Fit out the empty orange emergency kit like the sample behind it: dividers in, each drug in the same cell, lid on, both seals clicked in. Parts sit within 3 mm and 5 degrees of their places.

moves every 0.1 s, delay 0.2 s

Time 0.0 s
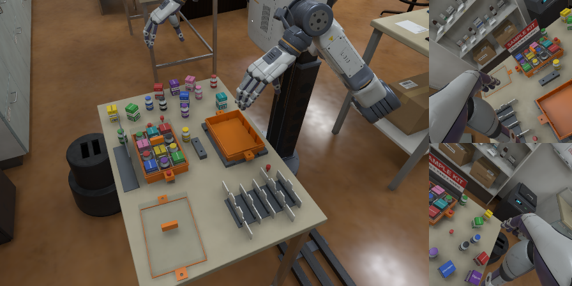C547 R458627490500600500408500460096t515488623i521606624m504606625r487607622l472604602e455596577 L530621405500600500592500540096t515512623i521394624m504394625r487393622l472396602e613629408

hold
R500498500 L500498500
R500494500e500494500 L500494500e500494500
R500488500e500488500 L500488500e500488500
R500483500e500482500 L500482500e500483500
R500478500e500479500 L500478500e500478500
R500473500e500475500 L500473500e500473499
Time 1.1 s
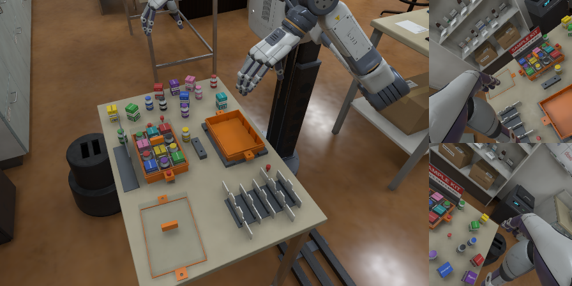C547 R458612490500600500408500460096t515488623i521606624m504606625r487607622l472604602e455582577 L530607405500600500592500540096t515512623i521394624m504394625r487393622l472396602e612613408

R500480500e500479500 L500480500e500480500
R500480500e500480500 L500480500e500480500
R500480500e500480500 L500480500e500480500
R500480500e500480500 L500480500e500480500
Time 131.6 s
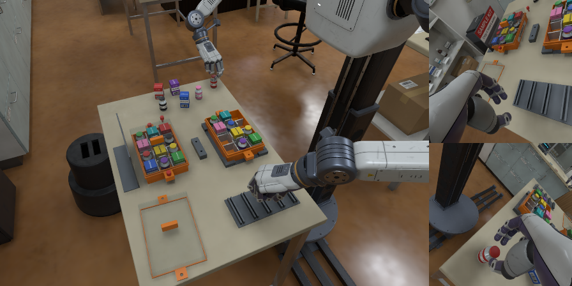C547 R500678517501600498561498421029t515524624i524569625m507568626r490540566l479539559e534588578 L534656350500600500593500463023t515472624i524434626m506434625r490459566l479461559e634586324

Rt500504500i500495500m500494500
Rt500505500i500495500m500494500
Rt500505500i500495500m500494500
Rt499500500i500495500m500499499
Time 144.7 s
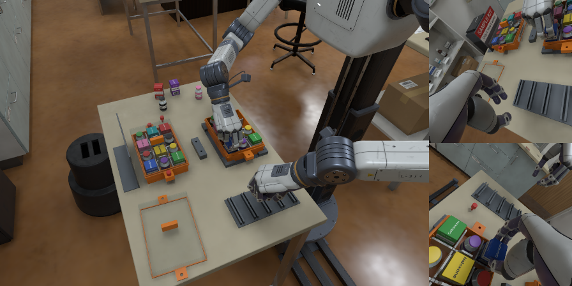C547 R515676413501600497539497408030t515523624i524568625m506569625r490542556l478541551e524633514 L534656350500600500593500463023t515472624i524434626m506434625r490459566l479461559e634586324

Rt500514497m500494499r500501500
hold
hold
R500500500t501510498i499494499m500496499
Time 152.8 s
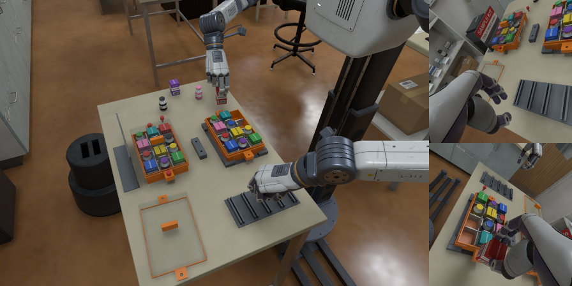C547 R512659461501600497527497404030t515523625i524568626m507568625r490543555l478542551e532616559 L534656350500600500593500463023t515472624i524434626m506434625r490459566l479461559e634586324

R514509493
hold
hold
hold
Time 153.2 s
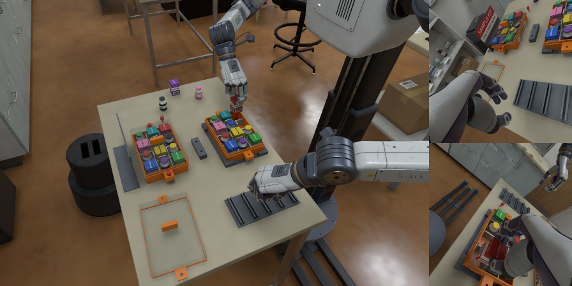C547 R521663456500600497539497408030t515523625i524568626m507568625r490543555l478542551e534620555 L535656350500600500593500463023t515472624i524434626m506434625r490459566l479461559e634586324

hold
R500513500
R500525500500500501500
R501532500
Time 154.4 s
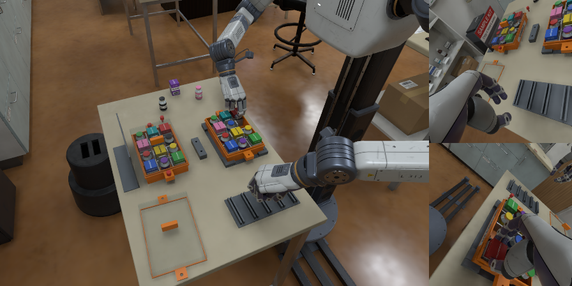C547 R521678456500600497539497408030t515523625i524568626m507568626r490543555l478542551e538624554 L534656350500600500593500463023t515472624i524434626m506434625r490459566l479461559e634586324

Rt500501500i500499500m500499500
R500500500t500498500i500502500m500502500
Rt500496500i500504500m500504500
Rt500496499i500508499m500506499r500499502l500499501
Ri500506500r500496504l501498505
Rt500500499i500503500m500502500r500499505l500499503
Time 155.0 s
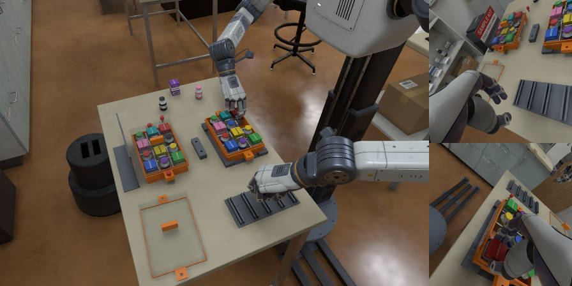C547 R521678456500600497539497408038t515519625i524572626m507572626r490543556l478542551e538624554 L534656350500600500593500463023t515472624i524434626m506434625r490459566l479461559e634586324

Rt500501500i500499500r500499503l501498506
Rr500501505
hold
R500496500l500500502
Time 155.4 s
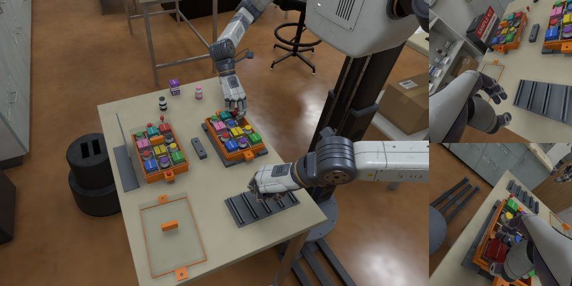C547 R521678456500600497539497408041t515519624i524574626m507574625r490541561l479539557e538624554 L534656350500600500593500463023t515472624i524434626m506434625r490459566l479461559e634586324

R500488500t500501500r500500502
R494482502
R484481505500501500500r500499501
R469485509500502500500r500499501
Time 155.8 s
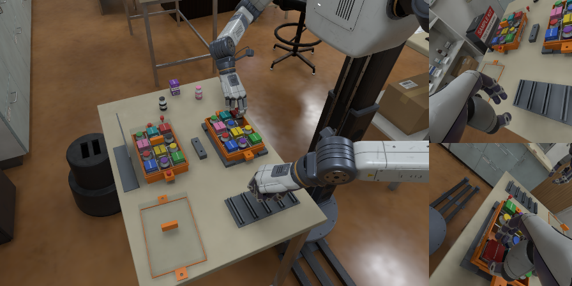C547 R520674456500600497539497408040t515519624i524574626m507574625r490541565l478539559e536622555 L534656350500600500593500463023t515472624i524434626m506434625r490459566l479461559e634586324

R453490513500504500500
R443494516500506499500
R439497517500507499500
R439499517501508500500
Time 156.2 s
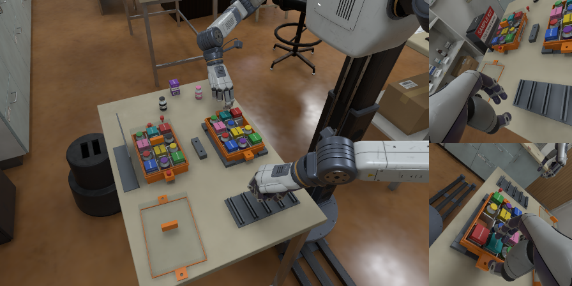C547 R503669462500600497534497406040t515519624i524574626m507574625r490540566l478539559e531618556 L534656350500600500593500463023t515472624i524434626m506434625r490459566l479461559e634586324

R438500517501508500500
R438501517501507500500
R439503517500507500500
R439505517500507501500
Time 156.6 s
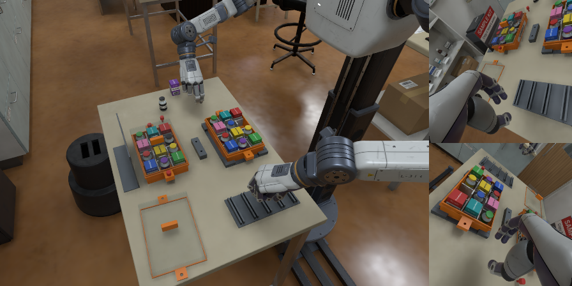C547 R478669469501600498524498403040t515519624i524574626m507574625r490540566l478539559e524616552 L535656350500600500593500463023t515472624i524434626m506434625r490459566l479461559e634586324

R441508517501507501500
R450511514501505500500
R463514511501503500500
R478512506
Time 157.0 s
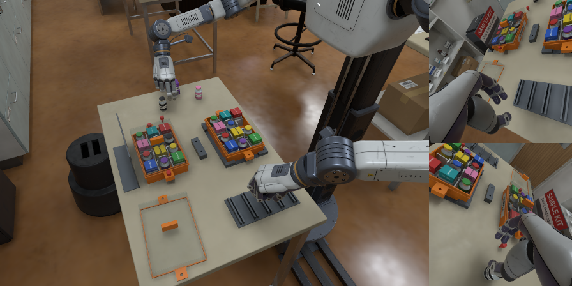C547 R455672476501600498515498401040t515519624i524574626m507574625r490540566l478539559e516615542 L534656350500600500593500463023t515472624i524434626m506434625r490459566l479461559e634586324

R491507502
hold
R501500500
hold
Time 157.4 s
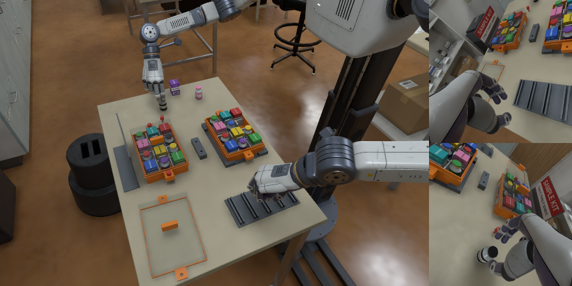C547 R449675477501600498514498401040t515519624i524574626m507574625r490540566l478539559e513615538 L534656350500600500593500463023t515472624i524434626m506434625r490459566l479461559e634586324

R500501501t500504500i500494500m500495500
R500504500
R500507500t500504500i500494500m500494500
R500510500t500504500i500494500m500494500
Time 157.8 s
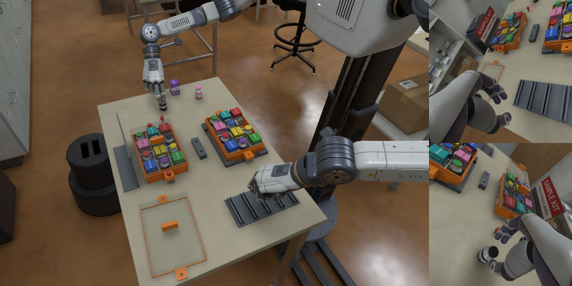C547 R449676478500600498514498401033t515522624i524570626m507571626r490540566l478539559e513615538 L534656350500600500593500463023t515472624i524434626m506434625r490459566l479461559e634586324

R500511500i500494500m500494500
R500508500t500503500i500494500m500494500
Rt500504500i500494500m500494500
Rt500504500i500494500m500494500
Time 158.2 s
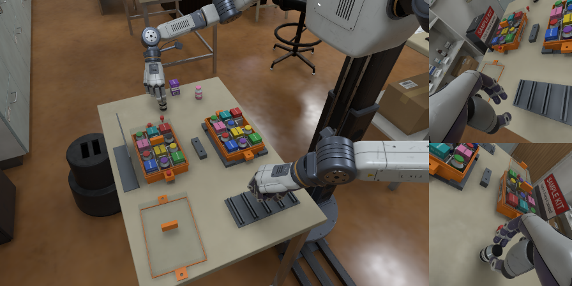C547 R449680478501600498514498401022t515526624i524563626m507563626r490540566l478539559e513616536 L534656350500600500593500463023t515472624i524434626m506434625r490459566l479461559e634586324

Rt500504500i500494500m500494500
Rt500501500i499498499m500499499
Rt500507498i499497498m499497498r500500499
R500500500t501513496i499495497m499496497r500500497l501500497
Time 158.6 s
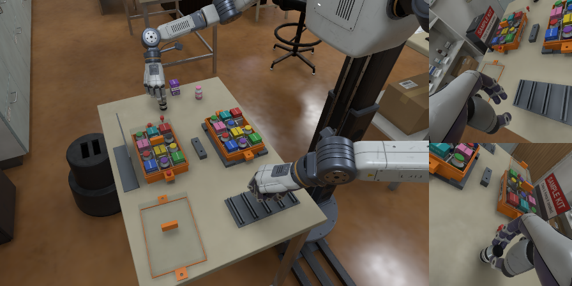C547 R449680478500600498514498401017t515527625i524558626m507559626r490540566l478539559e513616536 L534656350500600500593500463023t515472624i524434626m506434625r490459566l479461559e634586324

R500498500t501516495i499493497m499494497
R502490499t501514496r500500497
R507481497i498492498m500493497r500500497l501501498
R522475491499498500500l501501498
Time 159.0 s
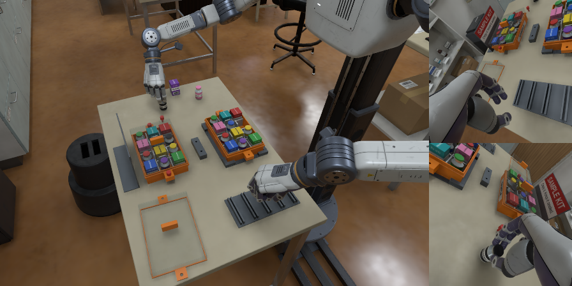C547 R449678478501600498514498401014t515529624i524558625m506559625r490540563l479539556e513616537 L534656350500600500593500463023t515472624i524434626m506434625r490459566l479461559e634586324

R539473485499496500500r500500497l500500498
R552476480499495500500r500500497l500500498
R557480477499494500500
R560485475499493499500r500501498l500501498
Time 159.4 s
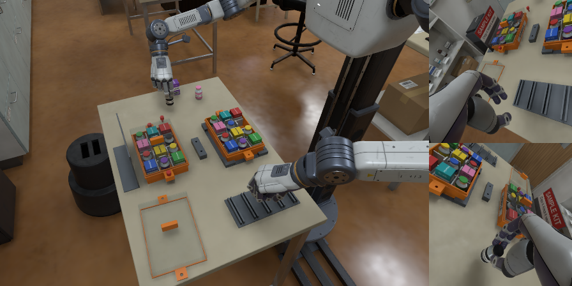C547 R463668472500600498518498402014t515529624i524558626m506559625r490540559l479540554e518616546 L534656350500600500593500463023t515472624i524434626m506434625r490459566l479461559e634586324

R560487475499493499500
R560490475499494499500
R561491476499493499500t502514496r499501499l500501499
R560492476498493499500
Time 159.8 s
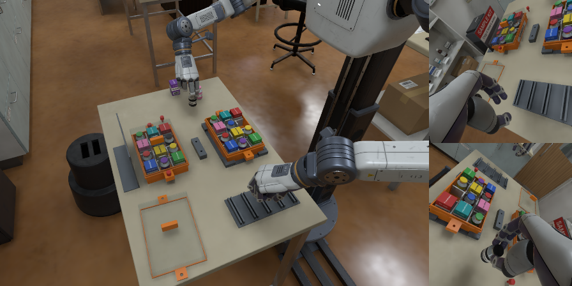C547 R487663461500600497528497404014t515529624i524558626m506559625r490541558l479541552e524617551 L534656350500600500593500463023t515472624i524434626m506434625r490459566l479461559e634586324

R560494475498494499500
R559497475499494499500r500501499
R557499477499495499500
R545504482499496499500
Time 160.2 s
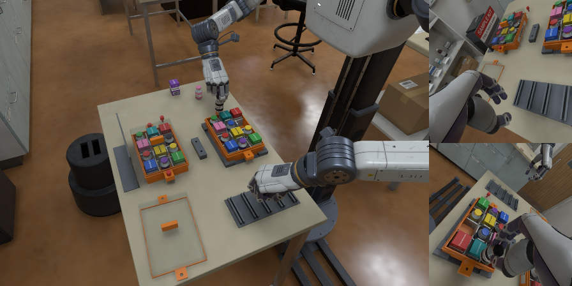C547 R512660451501600495536495407014t515529624i524558626m506559625r490542557l478542551e529621550 L534656350500600500593500463023t515472624i524434626m506434625r490459566l479461559e634586324

R531508487
R516507493
R505503498
hold
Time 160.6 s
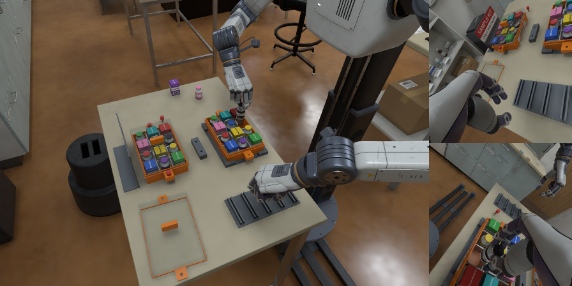C547 R526662445502600495539494408014t515529624i524558626m506559625r490542556l478542551e532626547 L535656350500600500593500463023t515472624i524434626m506434625r490459566l479461559e634586324

hold
hold
R500513500503500499500
R500525500505500498500
R499532499
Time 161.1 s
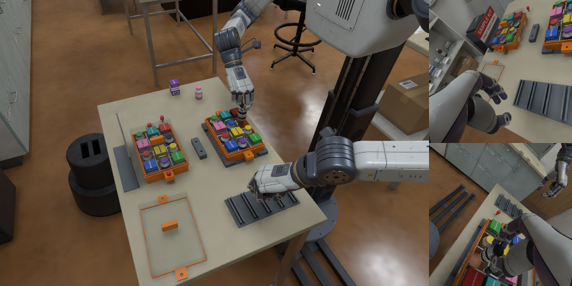C547 R526663445502600495539494408014t515529624i524558626m506559625r490542556l478542551e532626546 L534656350500600500593500463023t515472624i524434626m506434625r490459566l479461559e634586324

R499530500501500499500
R500523500
R501516501
hold
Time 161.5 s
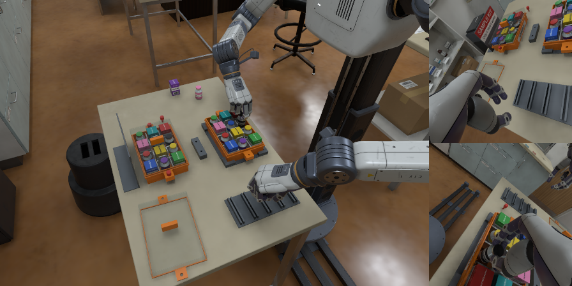C547 R526675445505600499539497408014t515529624i524558626m506559625r490542556l478542551e534628545 L534656350500600500593500463023t515472624i524434626m506434625r490459566l479461559e634586324

R500503500
hold
hold
hold
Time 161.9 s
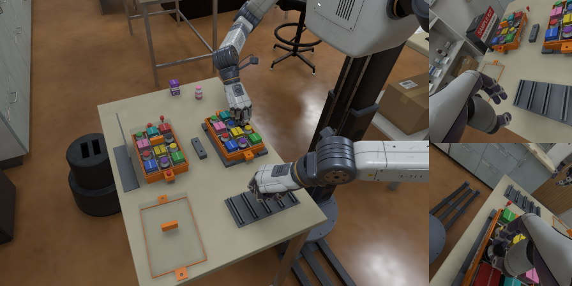C547 R526678445505600499539497408014t515529624i524558626m506559625r490542556l478542551e535629544 L534656350500600500593500463023t515472624i524434626m506434625r490459566l479461559e634586324

Rt501507499i499496499m500497499
Rt500501500i500499500m500499500
Rt500498500i500502500m500502500
Rt500497500i500504500m500504500
hold
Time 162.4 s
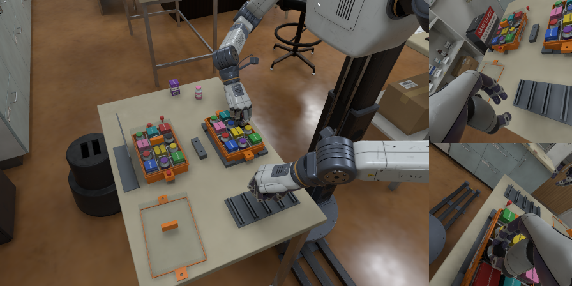C547 R526678445504600499539497408017t515527624i524559626m507560626r490542556l478542551e535629544 L534656350500600500593500463023t515472624i524434626m506434625r490459566l479461559e634586324

hold
Ri500502500m500502500r500500501
hold
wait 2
R500498500
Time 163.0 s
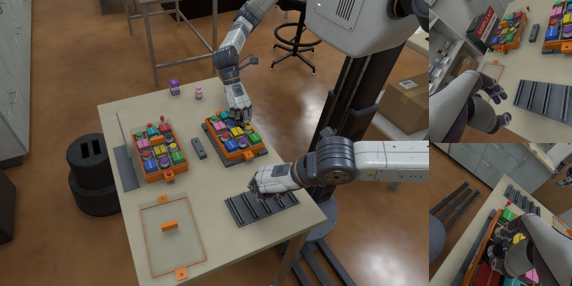C547 R526678445504600499539497408023t515525624i524564626m507564625r490542557l478542551e535629544 L534656350500600500593500463023t515472624i524434626m506434625r490459566l479461559e634586324

R500494500
R500489500t500501500i500503500m500501500r500499501l500499501
R500486500t500502500r500500503
R500489500i500502500m500501500r500500504l501498505
R500494500r500499503l501499504
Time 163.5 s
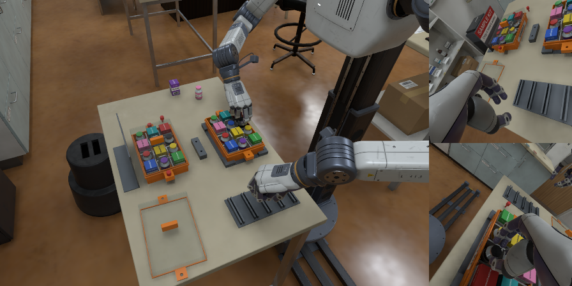C547 R526675445504600499539497408024t515526624i524565626m507565625r490542558l478541552e534628545 L534656350500600500593500463023t515472624i524434626m506434625r490459566l479461559e634586324

Rt500501500r500500502
Rr500500502l500500502
Rr500500502
R499498501500501500500r500500502l500500502 Lt500504500i500496500m500496500
